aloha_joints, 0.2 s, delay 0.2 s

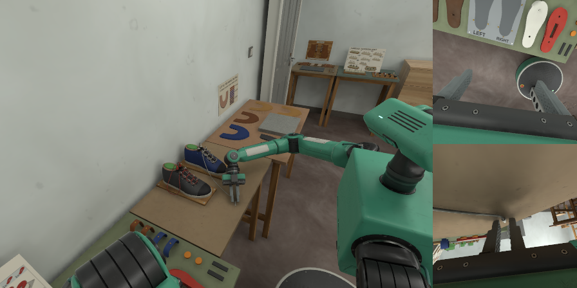R joints 61 42 -70 91 120 -76 102, 547 -109 18, -36 71 -61, -89 -45 1, 15. L joints 165 71 -139 95 112 -112 19, 456 533 367, 0 0 -100, 0 -100 0, 110. Torso joints 535. Base. Camera 314 599 817, 35 -76 -54, -91 -41 -2
[2.872, 1.231, -2.418, 1.650, 1.961, -1.954, 0.324, 1.00, 1.071, 0.741, -1.225, 1.591, 2.099, -1.319, 1.772, 0.14, 0.535, 0.000, 0.000, 0.000]

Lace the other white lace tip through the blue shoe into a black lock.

[2.870, 1.229, -2.418, 1.649, 1.962, -1.953, 0.324, 1.00, 1.065, 0.738, -1.226, 1.585, 2.096, -1.317, 1.766, 0.14, 0.535, 0.000, 0.000, 0.000]
